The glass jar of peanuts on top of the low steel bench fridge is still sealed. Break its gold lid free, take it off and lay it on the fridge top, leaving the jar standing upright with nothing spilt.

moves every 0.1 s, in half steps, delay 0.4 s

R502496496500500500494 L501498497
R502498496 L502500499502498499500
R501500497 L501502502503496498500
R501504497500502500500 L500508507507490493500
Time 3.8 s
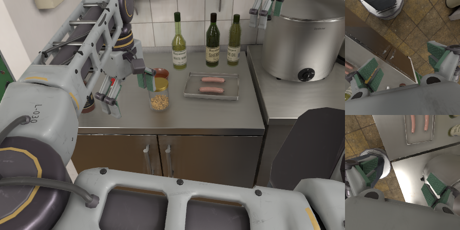C539 R570583468500600501559500580112e669523447 L470594385501600500440500420112e463550284

R501510497500504500500 L500514514511484488500
R499516496500506500500 L501524523515478483500
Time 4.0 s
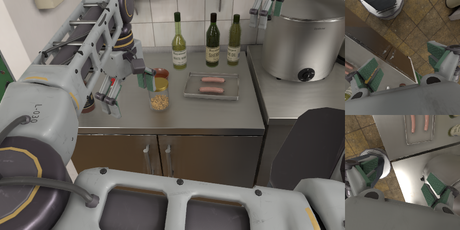C539 R570583468500600500559500580108e669523447 L470594385501600500440500420112e463550284

R499520496500508500500 L504532534519472478500
R499524498500510500500 L504536541522468473500
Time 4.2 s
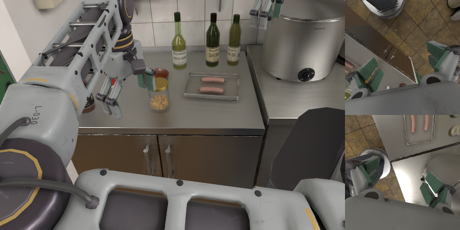C539 R570583468500600500560500580106e669523447 L470596386503600502443504418112e462551284

R496530498500510500500 L505540543526464470500
R493534497500512500500 L506542544526462468500
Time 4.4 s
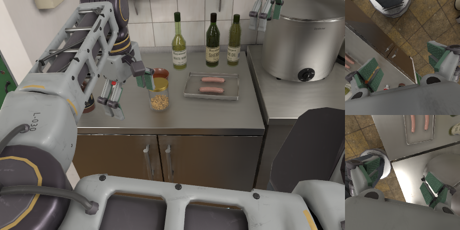C539 R570585468500600500561500579106e669524448 L470598388509599508450511414112e462554283

R492534496503514501500 L505540547526462468500
R488534496503514501500 L507542546526462468500e502548489
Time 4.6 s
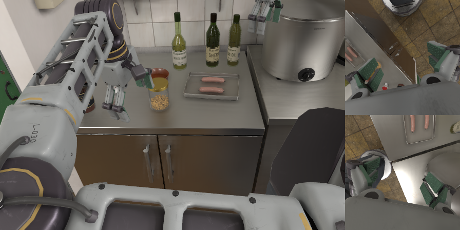C539 R569587468500600500564500577106e669524448 L470601392515598514459519411112e462556283

R486534497500514500500 L508542548526462468500e504550485
R483532497500514500500 L508542548525462466500e505550487
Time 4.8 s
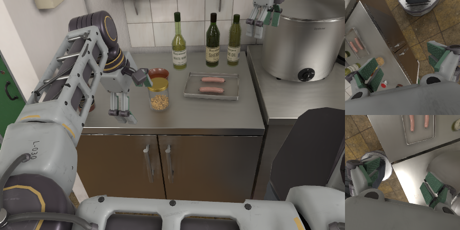C539 R568592468500600500567500574106e667524449 L471607398526593528478534408112e461563281

R481530496500516500500 L508542548525462466500
R476526497501516502500 L508542548525462466500
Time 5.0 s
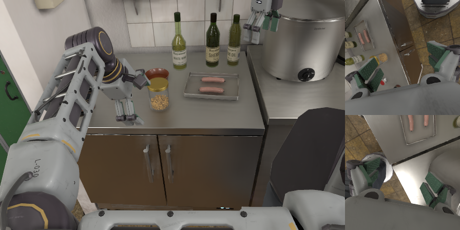C539 R567595468500600501570499571106e667524449 L472610402531588537491541409112e462566281

R474522498501514502500 L509540549524462464500
R472522497500514500500 L511540548522462465500
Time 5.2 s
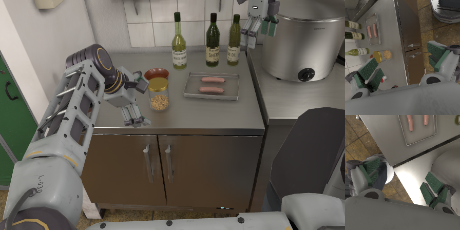C539 R566599468500600500574500567106e664523450 L472615408535580548509548413112e462571279

R470520499498516501500 L512542550522460465500
R467516498499516503500 L509542549522460465500
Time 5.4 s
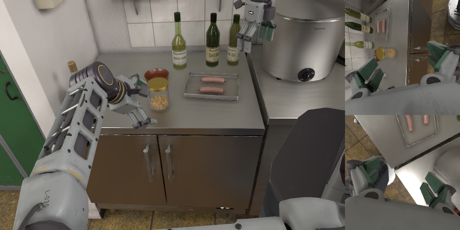C539 R563603468500600500578499563106e661522451 L473620413537571560528553420112e463576278

R467512498501514502500 L509542549522462465500
R465510495500514500500 L512540550521462467500
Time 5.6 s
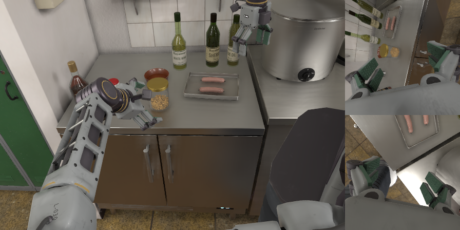C539 R560606468500600501581499559106e658521452 L474624419537561570546554429112e464582277

R462508497500514500500 L510540551521460467500
R463506499501512502500 L510540551519462468500
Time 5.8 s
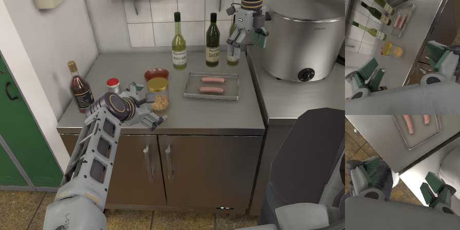C539 R557608468500600500585500553106e653519453 L475629424533551579562552441112e465588278

R462504497501512502500 L512540550517462469500
R463500496501512502500 L511534548516462470500e497478563
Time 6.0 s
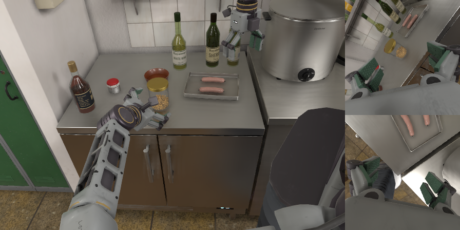C539 R553610468500600500587500549106e648517453 L476634430528541587576546454112e468595279

R464498498500512500500 L508532548516464470500e507490570
R466498496500510500500 L505542550515462468500e522516572
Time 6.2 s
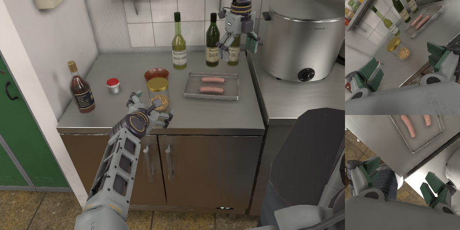C539 R549611468501600500590499544106e643516454 L477638435519532593587539468112e470599281

R472498497501508502500 L507536546514464474500e532532565
R476496497501506502500e477512509 L505528535510470479500
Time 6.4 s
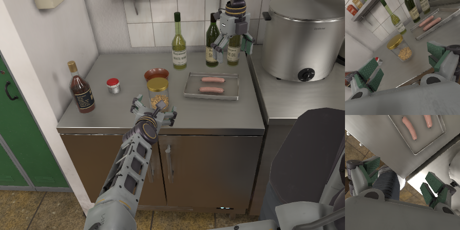C539 R543612468500600500592500539106e636514454 L478643442509524597595527485112e470599289

R482494498500506500500e483518511 L506520527508476483500
R488496496e485516510 L505514518507484488500
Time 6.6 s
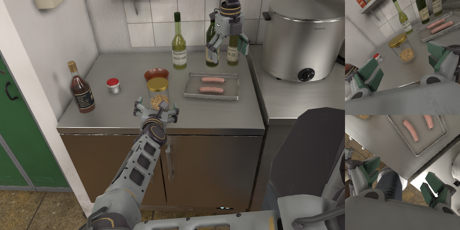C539 R540612468501600500593499536106e633514454 L479647446500520598598518496112e471599293

R491496497e488506503 L505508511504490492500
R496496498501500502500 L502500506502494496500
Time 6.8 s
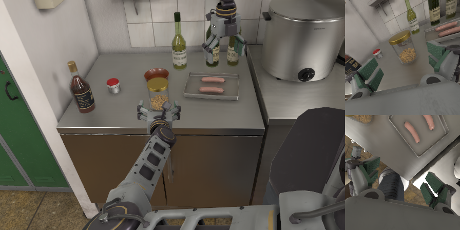C539 R537612468500600500594500534106e630513454 L479651451490516598599509509112e474602299

hold
hold
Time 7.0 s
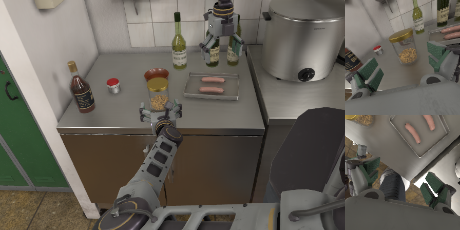C539 R535612468501600500595500532106e628516456 L480654454482514597598502518112e479607305

R502496496
hold
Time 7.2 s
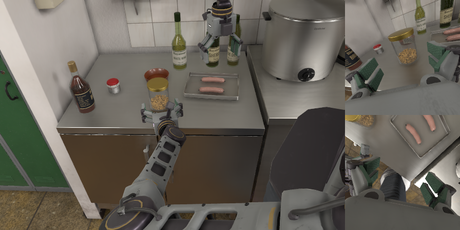C539 R535612468500600500595500532106e628516456 L480655455480514597598500520112e480608306

hold
hold
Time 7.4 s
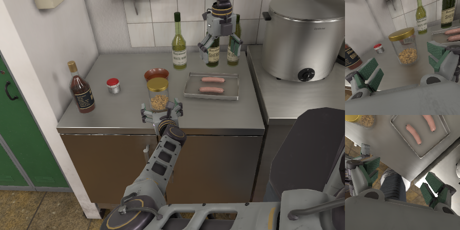C539 R534612468500600500595500532106e628516456 L480655455480514597598500521112e480608306

R501494494 L502494496
L501492494
hold
L501496497
hold
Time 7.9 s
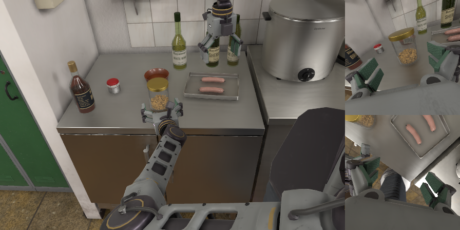C539 R535612468500600500595500532106e628516456 L480655455480514597598500520112e480608306

hold
L502498503
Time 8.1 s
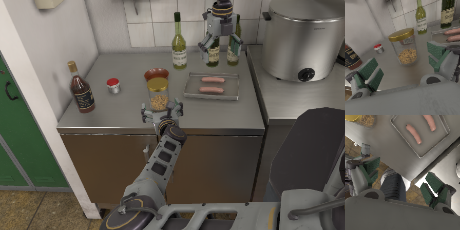C539 R535612468500600500595500532106e628515455 L480654455480514597598500520112e480608306

L501500512
L500506529
L499510544
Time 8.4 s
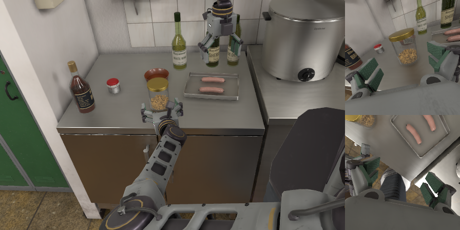C539 R535612468500600500595500532106e628515455 L480654455480514597598500520112e480608306

L498514557
L495512567e550504577
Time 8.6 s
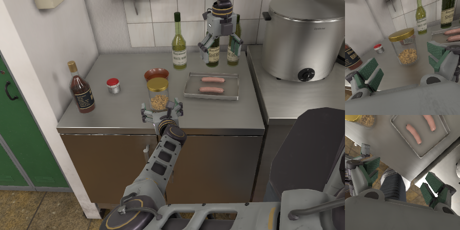C539 R535612468500600500595500532106e628515455 L480654456480514597598500520112e480608307

L492510566
L490504560
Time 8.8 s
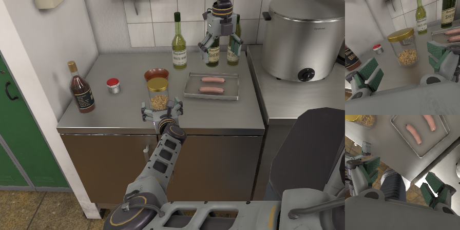C539 R535611468500600500595500532106e628515455 L480655458480514597598500520112e482609309

L490504546
L491500530500498500460
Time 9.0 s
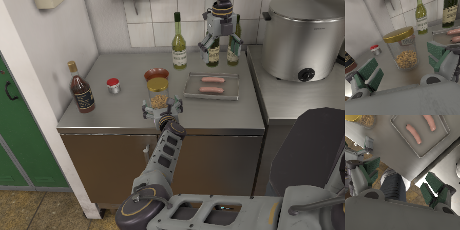C539 R535612468500600500595500532106e628515455 L479658467480514597598500520112e489611319

L494496519500498500460
L497494509500500500460
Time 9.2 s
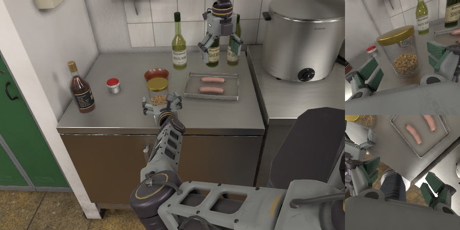C539 R535612468500600500595500532106e628515455 L479659472480513597598500520112e492610323

L501494502500500500460
L502496496
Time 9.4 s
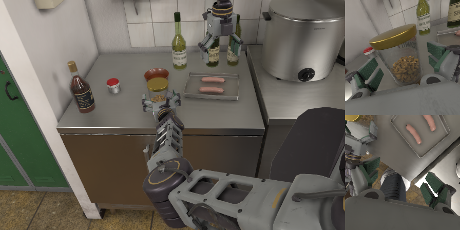C539 R535612468500600500595500532106e628515455 L478660478480514597598500520112e497610330

hold
hold
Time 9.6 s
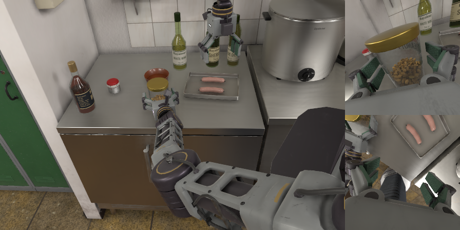C539 R535612468500600500595500532106e628515455 L477660481480513597598500521100e500609334

hold
hold
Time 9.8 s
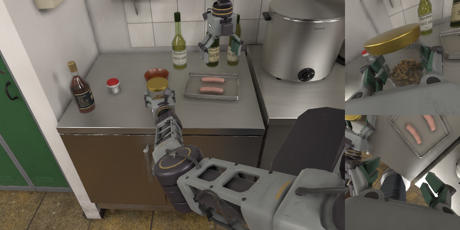C539 R535612468500600500595500532106e628515455 L477660482480513597598500520083e501608335

L501488494
L501480494
L502466496500500500500
L505454497
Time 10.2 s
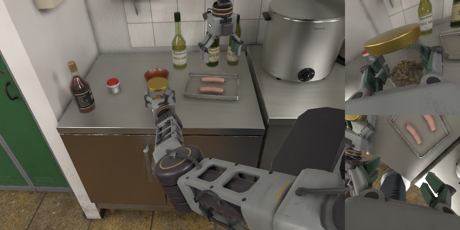C539 R535611468500600500595500532106e628515455 L477660482480513597598500520083e501608335

L504458495
L505466494
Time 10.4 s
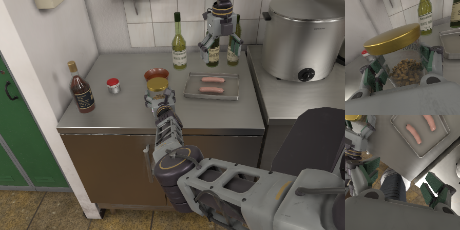C539 R535612468500600500595500532106e628515455 L477660482480514597598500521083e500608335

L503478493
hold
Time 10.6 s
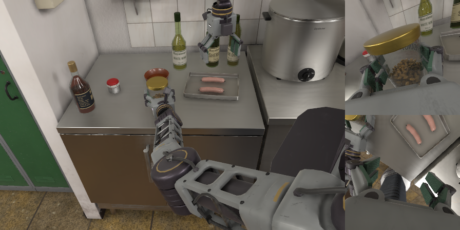C539 R534612468500600500595500532106e628515455 L477657482480514597598500521083e498608332

hold
hold
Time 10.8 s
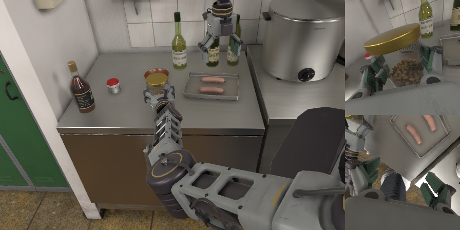C539 R535612468500600500595500532106e628515455 L477654482480514597598500521083e497608332

hold
hold
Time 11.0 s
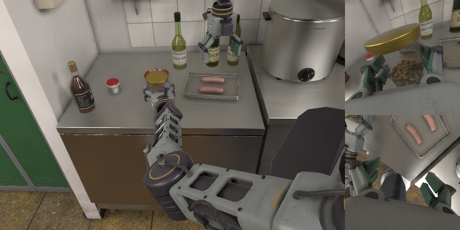C539 R535611468500600500595500532106e628515455 L477652482480514597598500521083e496608331

L505490494
hold
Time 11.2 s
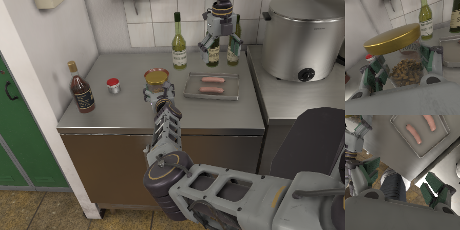C539 R535612468500600500595500532106e628515455 L477652482480514597598500521083e496608331

hold
L503492493
hold
L504492495
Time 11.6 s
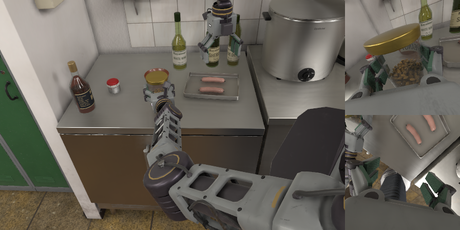C539 R535612468500600500595500532106e628515455 L477652481480514597598500520083e496608331

L508492494
L519492492e498496501
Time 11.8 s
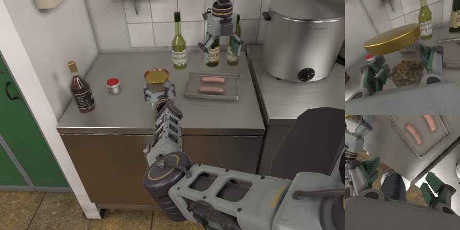C539 R535612468500600500595500532106e628515455 L477652481480514597598500520083e496608330

L535492488e495498496
L553490486e494502492
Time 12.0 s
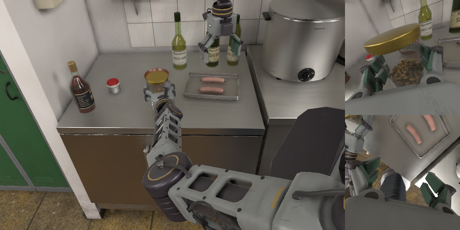C539 R535612468500600500595500532106e628515455 L477652481480514597598500521083e496608330

L574492481e495506489
L592494479e497508492
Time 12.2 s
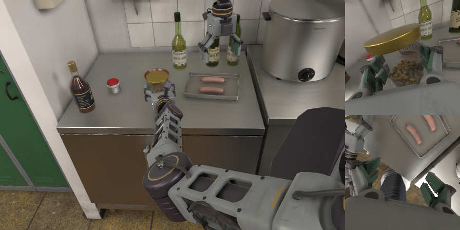C539 R535612468500600500595500532106e628515455 L478652481480514597598500521083e495608330

R502500496 L604494478e503510493
R502508496 L604494478e509512499
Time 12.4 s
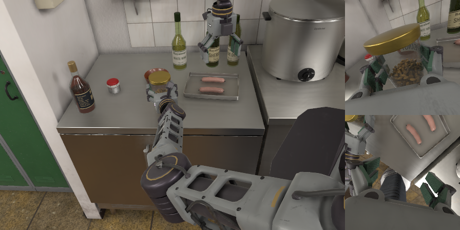C539 R535612468500600500595500532106e628515455 L481652480480514597598500521083e495608329

R501520497 L606494478e514514503
R501530497 L607494480e519516506
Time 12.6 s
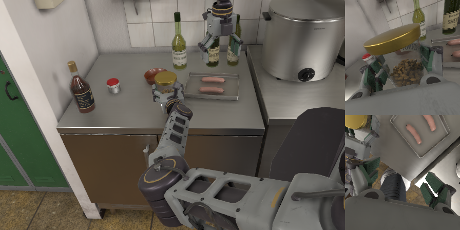C539 R535612468500600500595500532106e628515455 L488652479479514597598500521083e493608328

R501538497 L600494483e523516509
R502542496 L590494483e524516510
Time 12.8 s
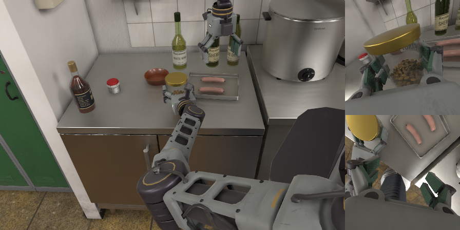C539 R535612468500600500595500532106e628516456 L501652476479514597598500521083e493610326

R502540496 L572494485e521514510
R499534496 L557494488e518510509
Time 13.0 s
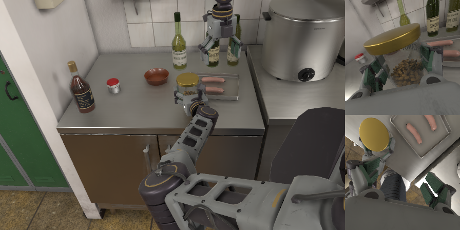C539 R535614468500600500595500532106e627516456 L510652474479514597598500521083e494611326

R501524497 L540494492
R501512497 L523494494
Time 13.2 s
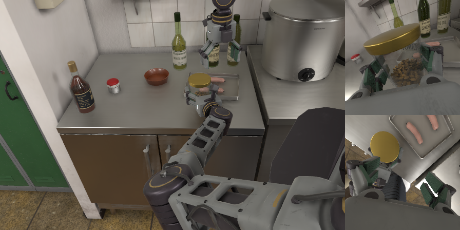C539 R535619468500600500595500532106e626517457 L521652472479514597598500521083e496613326

R502504496 L509494496
L505494497
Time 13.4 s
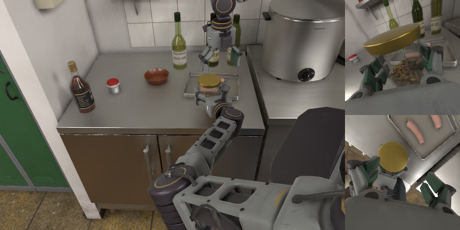C539 R535623468500600500595500532106e624518457 L529652470479514597598500521083e498614327

hold
R501496497
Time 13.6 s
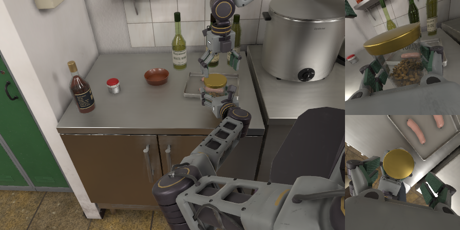C539 R535627468500600500595500532106e623519458 L533652469479514597598500521083e500615327

hold
hold
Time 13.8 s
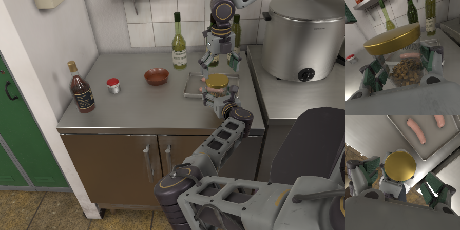C539 R535628468500600500595500532106e622520458 L534652469479514597598500521083e500615328

L499496498
L497496499
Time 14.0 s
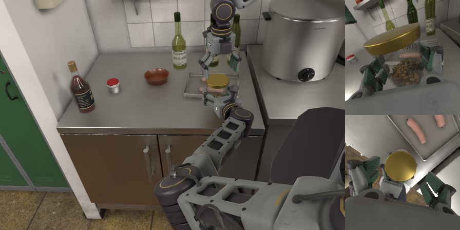C539 R535628468500600500595500532106e623520458 L535652469480514597598500521083e500615328

hold
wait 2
R498500497
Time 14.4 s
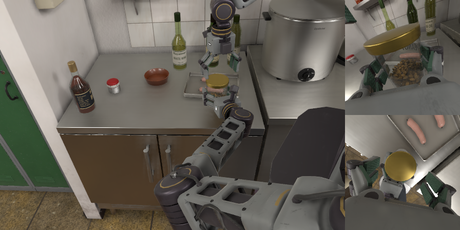C539 R535628468500600500595500532106e622520458 L534652470480514597598500521083e500615328

R496508498
R492518498
R492526498 L501496497
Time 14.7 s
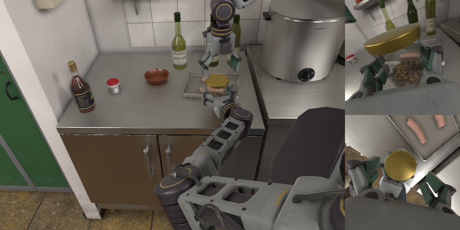C539 R535628468500600500595500532106e622520458 L534652470480514597598500521083e500615328

R494528499
R499522498
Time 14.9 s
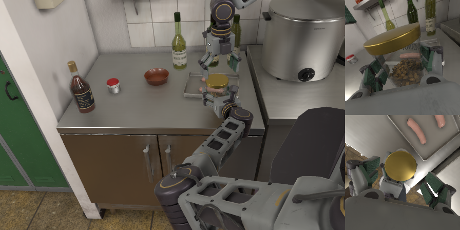C539 R534628468500600500595500532106e622520458 L534652470480514597598500521083e500615328

R501514497
R502508496
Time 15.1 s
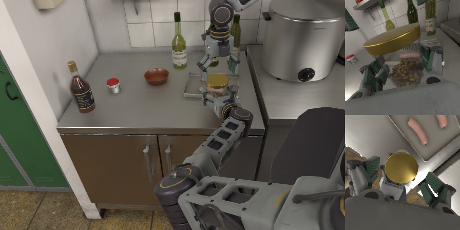C539 R533632468500600500595500532106e619521459 L534652470480514597598500521083e500615328

hold
hold
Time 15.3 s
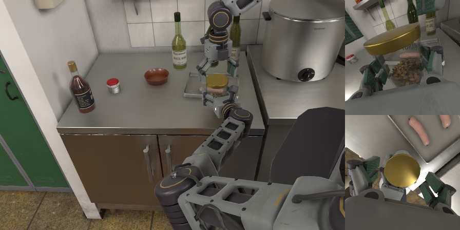C539 R533635468500600500595500532106e618522459 L534652470480514597598500521083e500615328

R499496496500502500460
R499496496500502500460
